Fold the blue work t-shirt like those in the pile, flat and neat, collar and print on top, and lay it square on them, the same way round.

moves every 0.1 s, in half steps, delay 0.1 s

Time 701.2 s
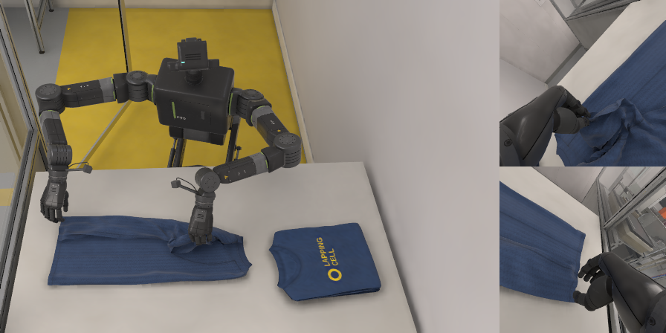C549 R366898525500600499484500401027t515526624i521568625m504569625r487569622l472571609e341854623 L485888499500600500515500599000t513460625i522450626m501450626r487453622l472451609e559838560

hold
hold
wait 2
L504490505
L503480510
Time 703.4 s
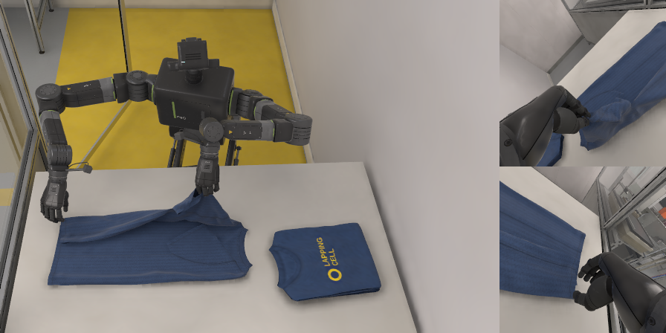C549 R366898525500600500484500401027t515526624i521568625m504569625r487569622l472571609e341854623 L488858529500600508507492599000t513459625i522450626m501450626r487453622l472451609e566821570

L504500560507500500500
L503500564508500499500
L501502563507500497500e503486510
L501504557506500499500
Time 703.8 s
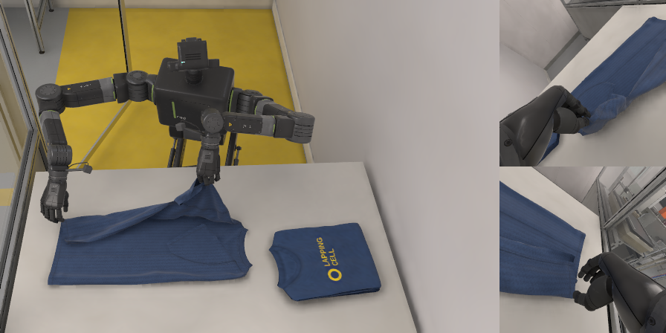C549 R366898525500600500484500401027t515526624i521568625m504569625r487569622l472571609e341854623 L488859541501599512507488599000t513459625i522450626m501450626r487453622l472451609e568820571

L501506553506500499500
L500506547506500499500
L501506540504500501500
L500506534504500501500
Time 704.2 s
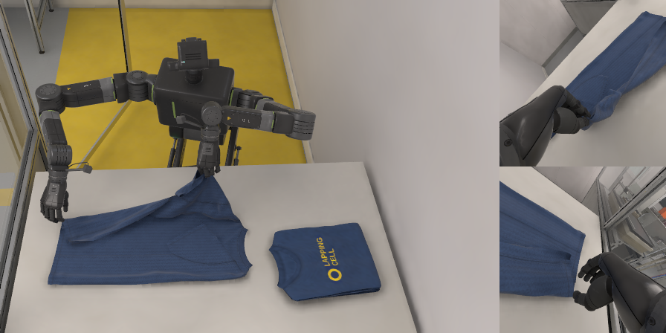C549 R366898525500600500484500401027t515526624i521568625m504569625r487569622l472571609e341854623 L488860551501599515507484599000t513459625i522450626m501450626r487453622l472451609e568819573

L502504528
L502502521
L502500511
hold
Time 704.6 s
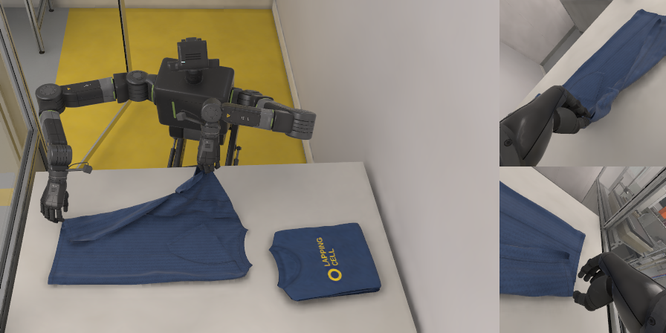C549 R366898525500600500484500401027t515526624i521568625m504569625r487569622l472571609e341854623 L488861556501599517507483598000t513459625i522450626m501450626r487453622l472451609e568818573

hold
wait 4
R507496493500498500500
R513496482500496500500
R519498467500494500500
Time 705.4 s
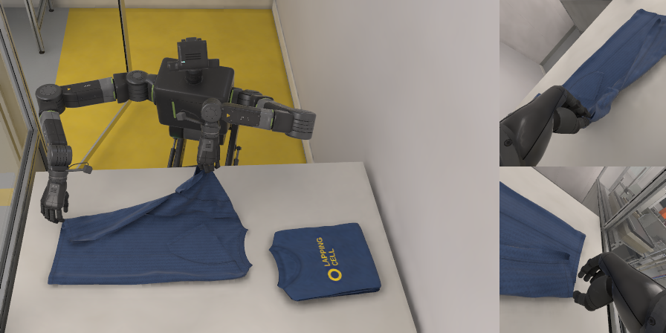C549 R367898524500600500485500401027t515526624i521568625m504569625r487569622l472571609e341854623 L488861556501599517507483598000t513459625i522450626m501450626r487453622l472451609e568818573

R524498456500492500500
R529498447499488502500
R531496443499486502500
R530496448499486502500
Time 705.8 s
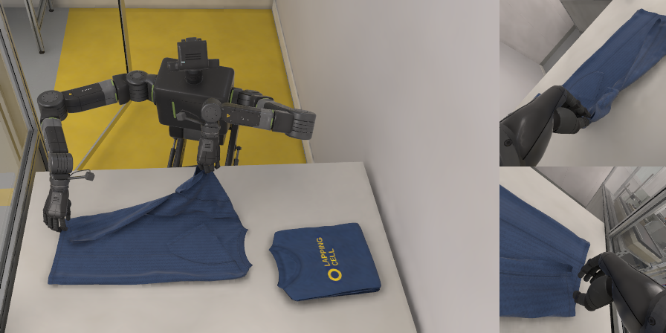C549 R371898514500600500492500400027t515526624i521568625m504569625r487569622l472571609e345854614 L488861556501599517507483598000t513459625i522450626m501450626r487453622l472451609e568818573

R526498457500486500500 L502498504
R521500468500486500500
R515502479500486500500
R511512488497488500500
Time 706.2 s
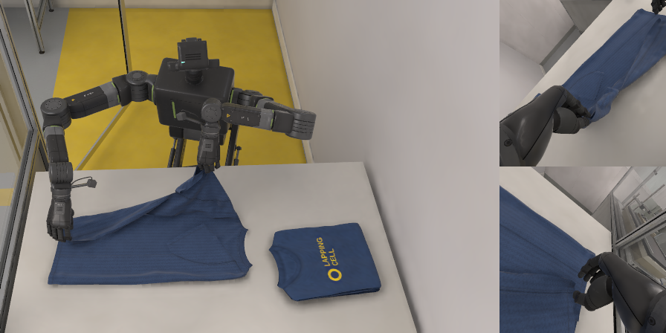C549 R376899506500600500501500400027t515526624i521568625m504569625r487569622l472571609e350855605 L488861556501599517507483598000t513459625i522450626m501450626r487453622l472451609e568818573

R509522494497490500500
R506532499500492500500
R506532499500492500500
R504528501500494500500e502508497
